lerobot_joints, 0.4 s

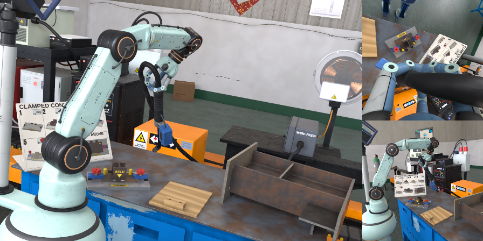R joints 23 18 69 25 113 -92, 422 -70 1330, -21 49 -84, 33 85 42, 0, tips 0 -8 133, 4 2 132, -6 1 132. Torso joints 322. Base. Camera -956 -697 1624, 91 32 -26, 36 -93 13
{"j1.pos": 23.1, "j2.pos": 17.7, "j3.pos": 68.8, "j4.pos": 25.3, "j5.pos": 112.8, "j6.pos": -92.0, "grip.pos": 0, "thumb_x.pos": 0.0, "thumb_y.pos": -8.2, "thumb_z.pos": 133.1, "index_x.pos": 3.9, "index_y.pos": 2.4, "index_z.pos": 132.2, "middle_x.pos": -6.1, "middle_y.pos": 1.2, "middle_z.pos": 132.5, "t1.pos": 321.9, "forward.pos": 0.0, "left.pos": 0.0, "turn_left.pos": 0.0}

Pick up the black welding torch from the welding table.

{"j1.pos": 23.6, "j2.pos": 16.2, "j3.pos": 69.9, "j4.pos": 25.7, "j5.pos": 111.4, "j6.pos": -93.7, "grip.pos": 7, "thumb_x.pos": 0.0, "thumb_y.pos": 7.9, "thumb_z.pos": 120.9, "index_x.pos": -13.0, "index_y.pos": -7.1, "index_z.pos": 114.8, "middle_x.pos": 13.3, "middle_y.pos": -7.8, "middle_z.pos": 115.1, "t1.pos": 322.4, "forward.pos": -9.3, "left.pos": -6.9, "turn_left.pos": 0.0}
